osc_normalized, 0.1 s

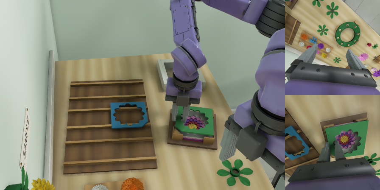R 386 -253 50, 0 0 -100, -76 65 0, 19. L 561 107 314, 0 0 -100, 0 100 0, 94. Base. Camera 890 269 747, -43 -62 -66, -84 55 4

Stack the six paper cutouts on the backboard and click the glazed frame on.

[-0.002, -0.001, -0.020, 0.000, 0.000, 0.000, 0.65, 0.000, 0.000, 0.000, 0.000, 0.000, 0.000, -1.00, 0.000, 0.000, 0.000]
